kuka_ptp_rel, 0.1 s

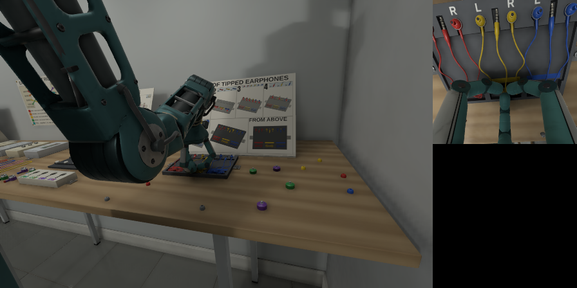R joints -58 11 97 32 -82 129, 242 373 10, 0 1 -100, 37 -93 -1, 8, tips 0 -13 137, 11 6 136, -10 6 136. Torso joints 685. Base. Camera 195 -172 255, 20 93 -30, 97 -24 -10

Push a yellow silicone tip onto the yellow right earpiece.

PTP_REL {A1 -0.03, A2 0.05, A3 0.38, A4 -0.04, A5 -0.34, A6 0.24}
GRIP(10.0)
SET_middle({middle_x -1.6, middle_y 0.8, middle_z 0.6})
